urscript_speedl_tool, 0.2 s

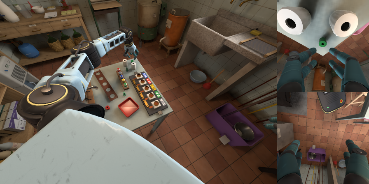R 455 294 20, 0 100 0, -54 0 84, 112, tips 19 -66 131, 19 66 131, -19 66 131, -19 -66 131. L -48 491 681, 14 94 30, -90 0 43, 31, tips 19 24 131, 19 -24 132, -19 -24 131, -19 24 131. Base. Head 35 57. Camera 549, 0 84 54, 100 0 0

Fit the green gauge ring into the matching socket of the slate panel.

speedl(in_tool([0.000, 0.000, 0.000, 0.00, 0.00, 0.00]), a=5) # right
rq_move(0) # right
set_thumb([0.000, 0.000, 0.000]) # right
set_index([0.000, 0.000, 0.000]) # right
set_middle([0.000, 0.000, 0.000]) # right
set_ring([0.000, 0.000, 0.000]) # right
speedl(in_tool([0.017, -0.001, 0.049, 0.00, 0.00, 0.00]), a=5) # left
rq_move(183) # left
set_thumb([0.000, 0.000, 0.000]) # left
set_index([0.000, 0.000, 0.000]) # left
set_middle([0.000, 0.000, 0.000]) # left
set_ring([0.000, 0.000, 0.000]) # left
set_base([0.000, 0.000, 0.00])
set_head([0.00, 0.00])
